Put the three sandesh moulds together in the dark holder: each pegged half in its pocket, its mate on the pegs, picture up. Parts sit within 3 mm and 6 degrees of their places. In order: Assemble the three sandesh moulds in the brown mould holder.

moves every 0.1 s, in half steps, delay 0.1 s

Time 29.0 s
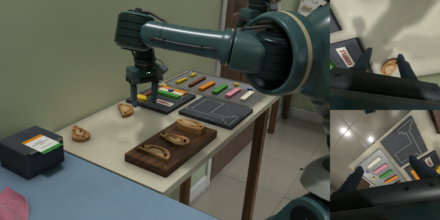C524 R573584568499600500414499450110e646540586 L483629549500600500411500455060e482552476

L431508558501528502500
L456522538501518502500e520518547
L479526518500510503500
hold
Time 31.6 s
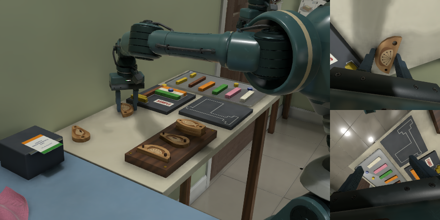C524 R573584568499600500414499450110e646540586 L470639560500600500404500472045e487561490

L521446423500476500500e466450413
L528466401502472499500
L533488392500472497500
L533500392499472498500
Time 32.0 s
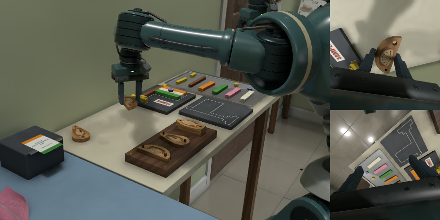C524 R573584568499600500414499450110e646540586 L474628545499600501410500457045e481552473

L533500392499472498500
L533500389499472498500e499502389
L533502389499472498500e507504393
L533502389499474498500
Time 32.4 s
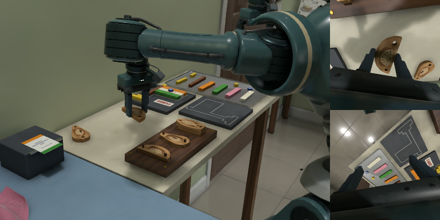C524 R573584568499600500414499450110e646540586 L481628522500600501421500439045e478552449

L531502390497474500500
L531502390498472501500
L531502393500474500500
L527502410499480498500
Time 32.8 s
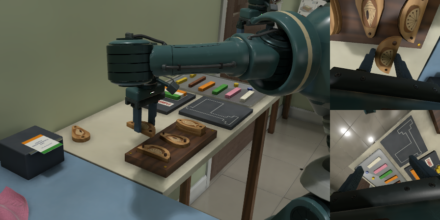C524 R573584568499600500414499450110e646540586 L489628498499600500434500424045e484557425

L520500432499486498500
L510500462
hold
hold
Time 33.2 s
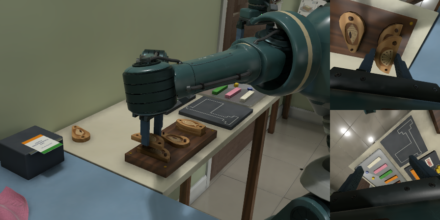C524 R573584568499600500414499450110e646540586 L493628483500600501443500418045e493561409

hold
L510500494
L521502487
L521506487
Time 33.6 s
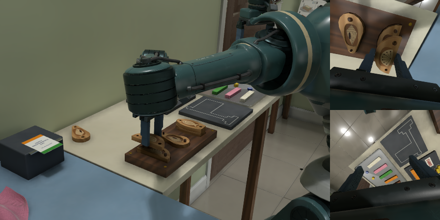C524 R573584568499600500414499450110e646540586 L494628483500600500443500418045e493561408

L515508492500502500500
L507512496
L502516499
L500516500
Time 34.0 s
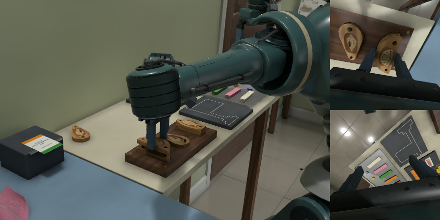C524 R573584568499600500414499450110e646540586 L497630481500600500442500418045e494562407

L500514500
L500508500
hold
hold
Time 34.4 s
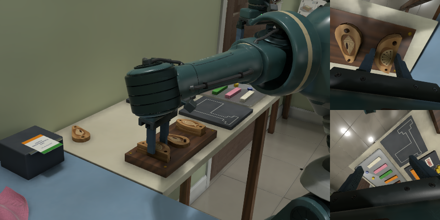C524 R573584568499600500414499450110e646540586 L497632481500600500442500418045e494561407

L500502500500500500510
L500502500500500500507
hold
hold
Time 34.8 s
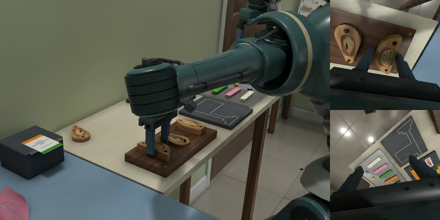C524 R573584568499600500414499450110e646540586 L497633481500600500442500418052e494561407

L488494505500502500506
L471486515500504500500
L447484528500508500514
L422488539500516500500
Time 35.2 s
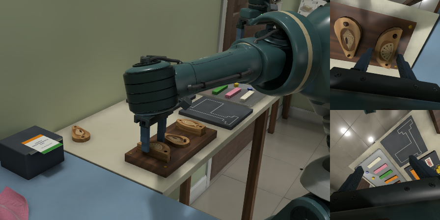C524 R573584568499600500414499450110e646540586 L493631483500600500440500420062e493561408

L409494545500520500500
L406498548500522500500
L406500548498522501500
L406500548500522503500e473480563
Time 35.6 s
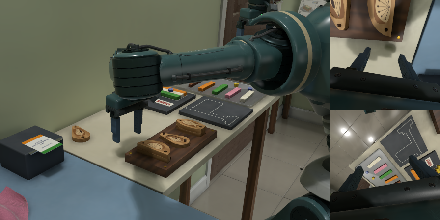C524 R573584568499600500414499450110e646540586 L474630492501600500429500429067e486558419

Re500498500 L408500546501522502500e474478568
L406500545500522500500
L405498546498522501500
L406500548500522503500
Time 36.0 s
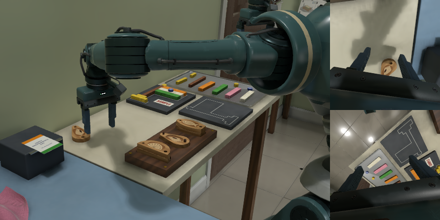C524 R573584568499600500414499450110e646540586 L453630503501600500418500442067e481554434

L424510538501518502500
L452524524501512502500
L477526510500508500500
hold
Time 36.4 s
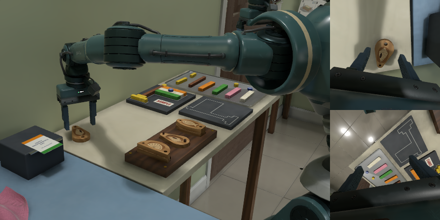C524 R573584568499600500414499450110e646540586 L439633510500600500412500452067e478555449

hold
hold
hold
L504516499500498503500
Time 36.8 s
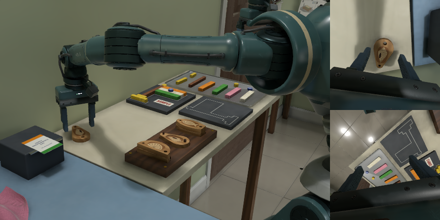C524 R573584568499600500414499450110e646540586 L439633510501600500412500453067e478555450

L510528499
L509532498
L502528499
L500520500
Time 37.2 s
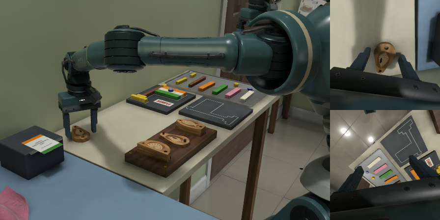C524 R573584568499600500414499450110e646540586 L440639509499600500412499452067e478557450

L500512500
hold
hold
L500500503500500500473
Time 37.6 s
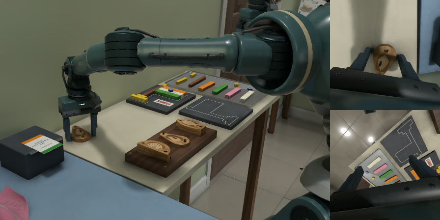C524 R573584568499600500414499450110e646540586 L440641509499600500412499452067e478558451

hold
L500500500
hold
hold
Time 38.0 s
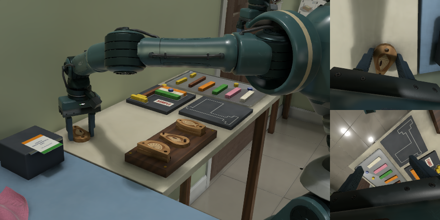C524 R573584568499600500414499450110e646540586 L440641510499600500412499452052e478558451

hold
L500496500
Re500500500 L504476499500496500500e501484492
L514454498500494500500
L539442493500488500500
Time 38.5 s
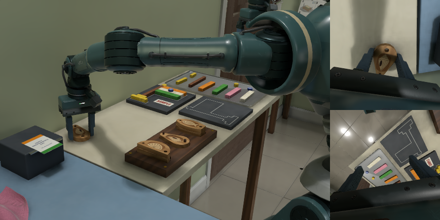C524 R573584568499600500414499450110e646540586 L441639510499600500413499451052e478557451

L565444489500484500500
L583462486500482500500
L595484483500482497500
L599498485500482497500
